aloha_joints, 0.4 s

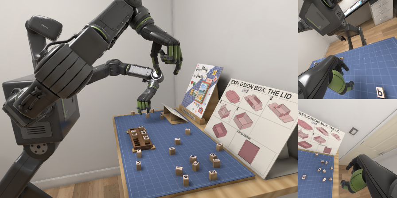R joints 121 45 -77 95 -101 109 -116, 486 -243 376, -1 0 -100, 94 -34 -1, 21, tips 15 22 124, 16 72 125, 6 44 74, -10 40 66, -22 39 60. L joints 103 49 -114 81 135 -95 -117, 426 274 81, -1 -1 -100, 80 60 -1, 22, tips 15 -21 124, 15 -72 125, 7 -43 74, -10 -41 65, -21 -40 58. Torso joints 372. Base. Camera 386 -859 456, 6 96 -26, 99 -8 -7
[1.802, 0.859, -1.986, 1.415, 2.354, -1.650, -2.036, 0.23, 0.015, -0.021, 0.124, 0.015, -0.072, 0.125, 0.007, -0.043, 0.074, -0.010, -0.041, 0.065, -0.021, -0.040, 0.058, 2.104, 0.779, -1.347, 1.654, -1.754, 1.900, -2.026, 0.22, 0.015, 0.022, 0.124, 0.016, 0.072, 0.125, 0.006, 0.044, 0.074, -0.010, 0.040, 0.066, -0.022, 0.039, 0.060, 0.372, 0.000, 0.000, 0.000]

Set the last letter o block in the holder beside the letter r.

[1.775, 0.901, -2.025, 1.024, 2.373, -1.761, -2.155, 0.23, 0.015, -0.021, 0.124, 0.015, -0.073, 0.125, 0.007, -0.043, 0.074, -0.010, -0.040, 0.066, -0.021, -0.039, 0.060, 2.106, 0.778, -1.347, 1.651, -1.754, 1.901, -2.027, 0.22, 0.015, 0.022, 0.124, 0.015, 0.072, 0.125, 0.006, 0.044, 0.074, -0.010, 0.040, 0.066, -0.021, 0.039, 0.060, 0.372, 0.000, 0.000, 0.000]
